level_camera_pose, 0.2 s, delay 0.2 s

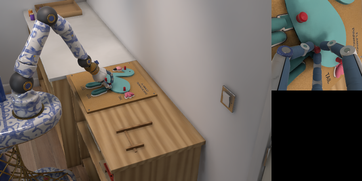R -172 1107 1707, 46 81 35, 85 -30 -43, 16, tips 0 -15 146, 14 8 146, -14 10 146. Base. Camera 1151, -1 56 83, 100 2 0
R457777677546581535585470457016t500500500i500500500m500500500 B500500500

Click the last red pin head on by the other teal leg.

R457776676541585531587473458016t500499500i499500500m499500500
